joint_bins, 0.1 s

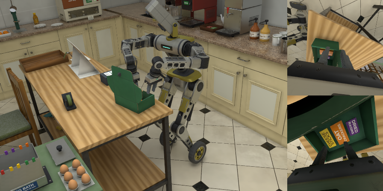R joints 99 -4 -99 56 -75 85 -111, 505 63 929, -2 5 -100, -19 -98 -5, 54. L joints 98 50 -88 78 -73 87 -59, 529 255 987, 7 -30 -95, 100 3 6, 36. Torso joints 353. Base. Camera 1568 1429 1781, -57 -68 -46, -74 67 -8

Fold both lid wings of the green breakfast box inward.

130 145 128 142 130 125 149 126 128 118 128 111 128 132 121 83 128 128 128 128
